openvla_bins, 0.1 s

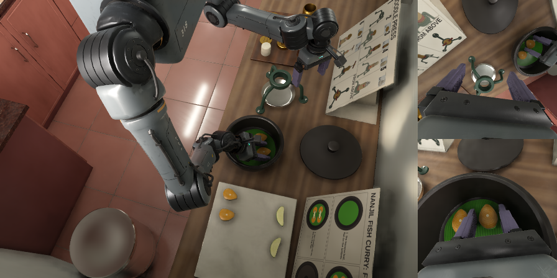R 210 46 1165, 78 19 60, 12 89 -44, 50. L 340 -213 1040, 8 53 85, -89 42 -18, 94. Base. Camera 1120, -11 -43 -90

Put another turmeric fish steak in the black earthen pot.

128 128 127 128 128 128 149 128 128 128 128 128 128 255 128 128 128
